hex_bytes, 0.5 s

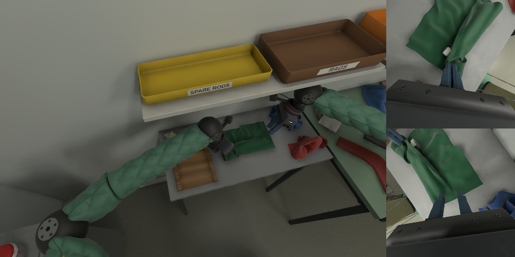R 325 689 419, -35 93 -14, 16 21 96, 30. L 125 708 329, 40 91 7, 58 -20 -79, 2. Base. Camera 748, -2 85 52, 100 3 0

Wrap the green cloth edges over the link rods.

800800800800800800B9F7E57AC80C7F27FE870FFF800800800
